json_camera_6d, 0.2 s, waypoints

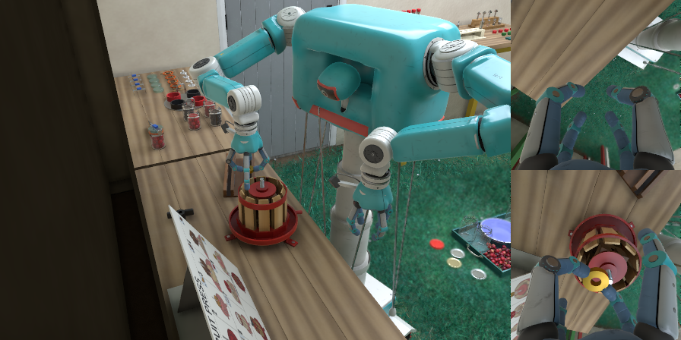R -20 3 1188, 4 85 53, 100 -2 -5, 25, tips 0 -19 111, 75 0 122, 0 19 111, -75 0 122. L 262 134 981, 3 85 53, -35 -49 80, 44, tips 0 29 123, 28 0 123, 0 -29 123, -28 0 123. Base. Camera 1664, -3 -85 -53
{"right": {"position": [-0.020, 0.003, 1.188], "rotation": [0.030, -0.533, 0.845, 0.999, -0.019, -0.048], "gripper": 0.025, "thumb": [0.000, -0.019, 0.111], "index": [0.075, 0.000, 0.122], "middle": [0.000, 0.019, 0.111], "ring": [-0.075, 0.000, 0.122]}, "left": {"position": [0.262, 0.134, 0.981], "rotation": [-0.936, 0.206, -0.284, -0.350, -0.486, 0.801], "gripper": 0.044, "thumb": [0.000, 0.029, 0.123], "index": [0.028, 0.000, 0.123], "middle": [0.000, -0.029, 0.123], "ring": [-0.028, 0.000, 0.123]}, "base": [0.000, 0.000, 0.000]}

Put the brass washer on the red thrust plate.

{"right": {"position": [0.019, 0.011, 1.189], "rotation": [-0.001, -0.536, 0.844, 0.999, -0.040, -0.024], "gripper": 0.010, "thumb": [0.000, -0.014, 0.107], "index": [0.075, 0.000, 0.121], "middle": [0.000, 0.011, 0.106], "ring": [-0.075, 0.000, 0.122]}, "left": {"position": [0.262, 0.134, 0.981], "rotation": [-0.936, 0.206, -0.284, -0.350, -0.485, 0.801], "gripper": 0.044, "thumb": [0.000, 0.029, 0.123], "index": [0.028, 0.000, 0.123], "middle": [0.000, -0.029, 0.123], "ring": [-0.028, 0.000, 0.123]}, "base": [0.000, 0.000, 0.000]}
